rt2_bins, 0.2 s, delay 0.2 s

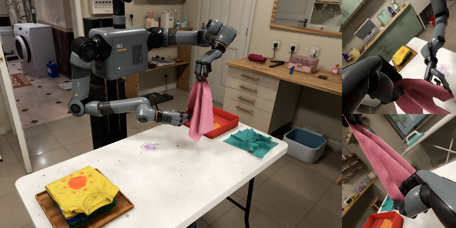R 477 67 175, 7 98 -20, 100 -7 0, 0, tips 17 43 121, 24 56 124, 6 51 122, -14 43 57. L 555 64 383, 5 -8 -100, 21 98 -6, 0, tips 17 -43 121, 24 -57 124, 6 -53 123, -14 -43 56. Base. Camera 1191 -862 735, -60 68 -43, 74 67 4

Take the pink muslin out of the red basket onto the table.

0 127 124 128 124 128 129 255 128 128 128 128 128 128 128 128 128 128 128 128 127 129 128 127 129 133 255 128 128 128 128 128 128 128 128 128 128 128 128 128 128 128
